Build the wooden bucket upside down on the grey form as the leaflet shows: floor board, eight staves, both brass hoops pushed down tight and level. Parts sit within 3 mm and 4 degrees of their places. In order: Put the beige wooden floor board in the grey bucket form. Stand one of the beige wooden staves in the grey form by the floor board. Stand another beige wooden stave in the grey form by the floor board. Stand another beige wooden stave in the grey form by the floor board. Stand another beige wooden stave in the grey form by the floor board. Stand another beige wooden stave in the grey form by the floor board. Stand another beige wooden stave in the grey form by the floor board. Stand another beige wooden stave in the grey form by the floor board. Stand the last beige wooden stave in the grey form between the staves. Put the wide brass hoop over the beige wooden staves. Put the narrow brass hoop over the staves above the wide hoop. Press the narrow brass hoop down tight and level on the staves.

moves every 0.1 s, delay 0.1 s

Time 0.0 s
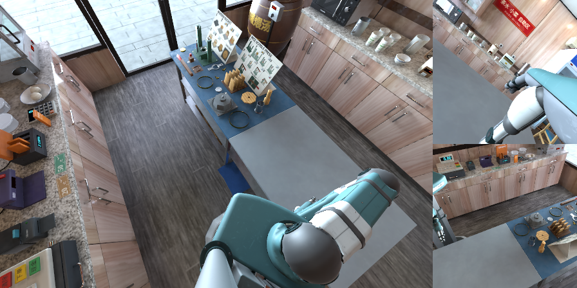C562 R611725284539588527578453541096t515488623i521606624m504606625e624629286 E527563

hold
B500500505
B500500518
B500500537
B500500553
R499500501 B500500563
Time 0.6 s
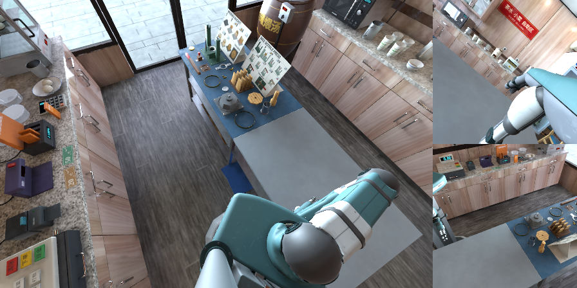C562 R611725284539588527578453541096t515488623i521606624m504606625e624629286 E527563

B500500567
B500500565
B500500556
B500500542
B500500525
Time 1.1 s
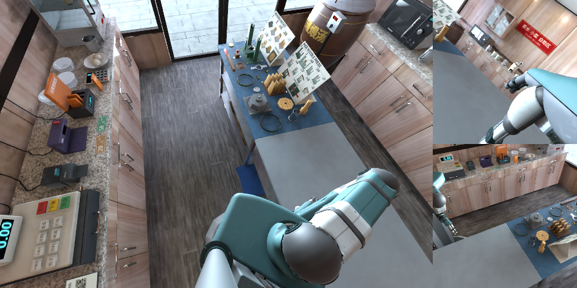C562 R611725284539588527578453541096t515488623i521606624m504606625e624629286 E527563

hold
R501500499 B500500502
B500500501
B500500504
B500500506
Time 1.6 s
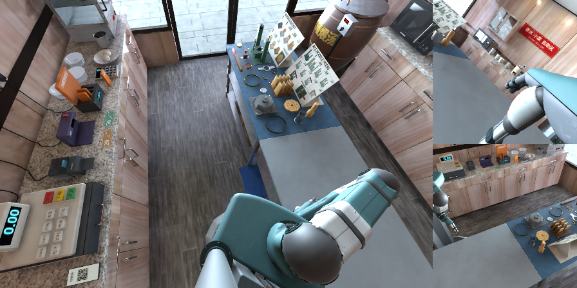C562 R611725284539588527578453541096t515488623i521606624m504606625e624629286 E527563

B500500508
B500500509
B500500510
B500500511
B500500513
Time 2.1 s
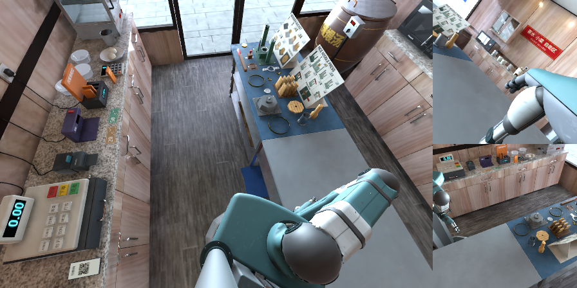C562 R611725284539588527578453541096t515488623i521606624m504606625e624629286 E527563

B500500514
B500500515
B500500516
B500500517
B500500517
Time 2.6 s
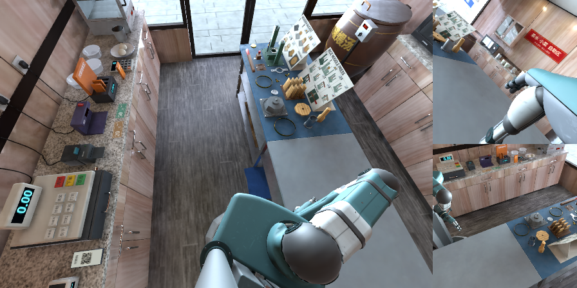C562 R611725284539588527578453541096t515488623i521606624m504606625e624629286 E527563

B500500518
B500500519
B500500519
B500500518
B500500518
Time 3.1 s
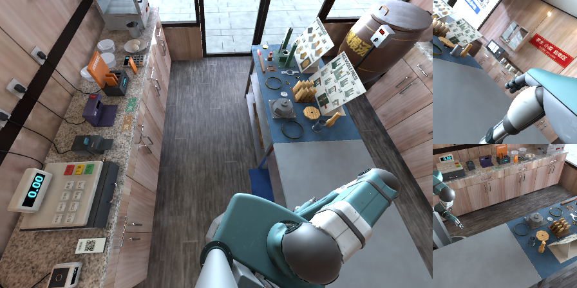C562 R611725284539588527578453541096t515488623i521606624m504606625e624629286 E527563

B500500518
B500500518
B500500517
B500500517
B500500516
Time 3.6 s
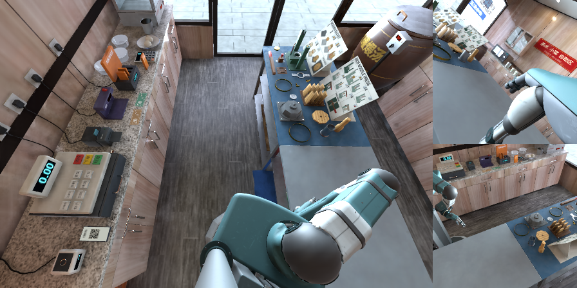C562 R611725284539588527578453541096t515488623i521606624m504606625e624629286 E527563

B500500515
B500500514
B500500513
B500500512
B500500510
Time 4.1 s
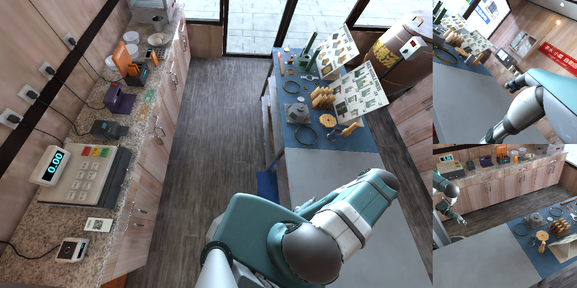C562 R611725284539588527578453541096t515488623i521606624m504606625e624629286 E527563

B500500509
B500500508
B500500506
B500500504
B500500503
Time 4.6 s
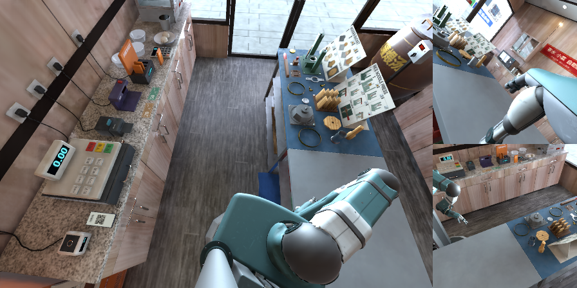C562 R611725284539588527578453541096t515488623i521606624m504606625e624629286 E527563

hold
hold
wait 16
E503500
E517500
E540500
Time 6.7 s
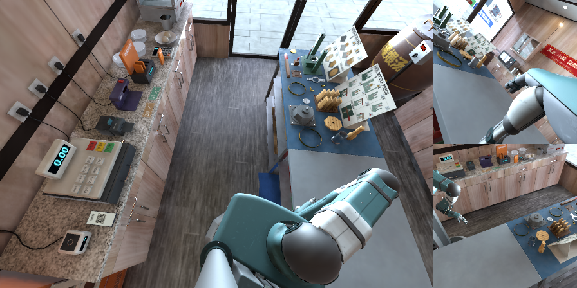C562 R611725283539588526578453540096t515488623i521606624m504606625e624629285 E528563

E568500
E596500
E622501
E645501
E661501
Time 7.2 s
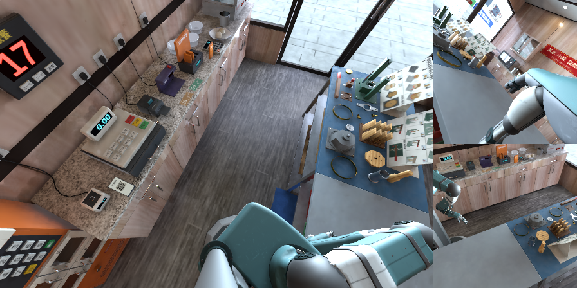C562 R620725232547588508588453504096t515488623i521606624m504606625e633629229 E552563

E672501
E676501
E675500
E667500
E652500
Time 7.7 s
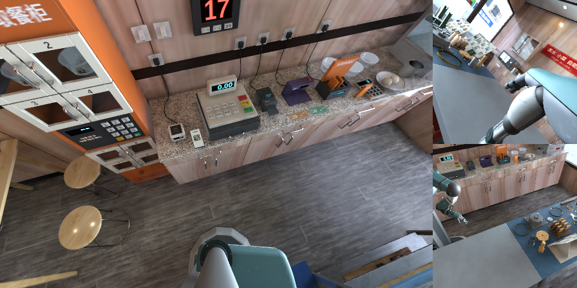C562 R570725139535588468558453433096t515488623i521606624m504606625e576629128 E604563

E633501
E608501
E580501
E549500
hold
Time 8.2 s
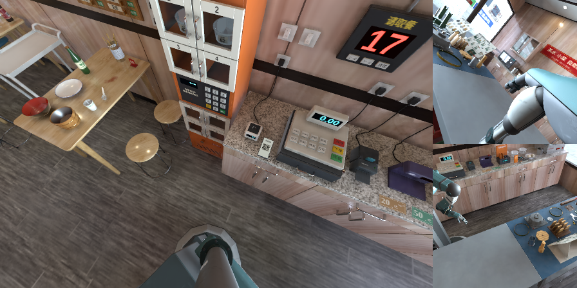C562 R500725117509588453508453412096t515488623i521606624m504606625e497629104 E640563

hold
hold
hold
hold
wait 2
B494500500
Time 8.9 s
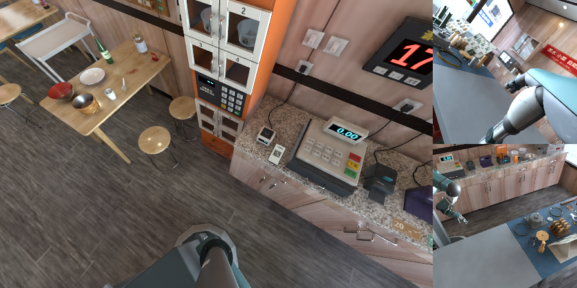C562 R493725117507588453503453412096t515488623i521606624m504606625e490629104 E643563

B482500500
B467500500
B455500500
B445500500
B439500500
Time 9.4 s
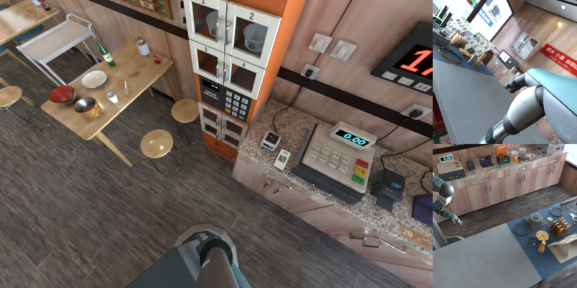C562 R493725117507588453503453412096t515488623i521606624m504606625e490629105 E643563

B438500500
B441500501
B448500501
B459500500
B472500500
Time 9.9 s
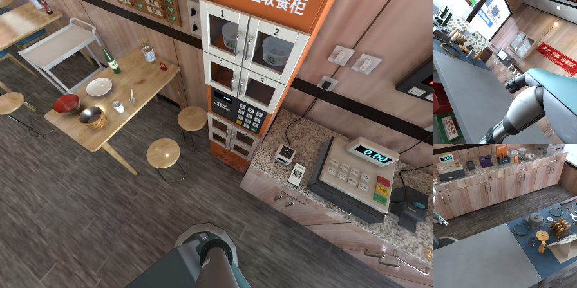C562 R493725117507588453503453412096t515488623i521606624m504606625e490629104 E643563

B487500500
hold
hold
hold
hold
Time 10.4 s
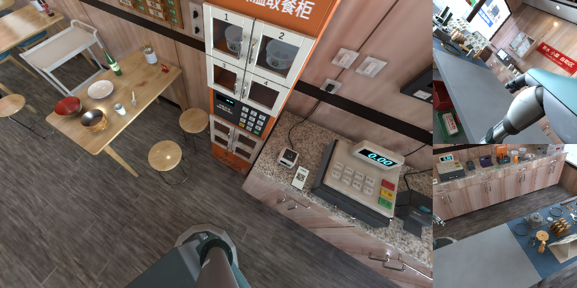C562 R493725117507588453503453412096t515488623i521606624m504606625e489629105 E643563

hold
E492500
E476499
E454498
E430497
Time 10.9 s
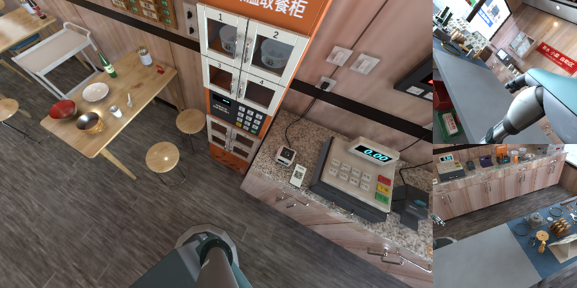C562 R502725117510588454510453412096t515488623i521606624m504606625e500629104 E639563

E407496
E384495
E364494
E347493
E333492
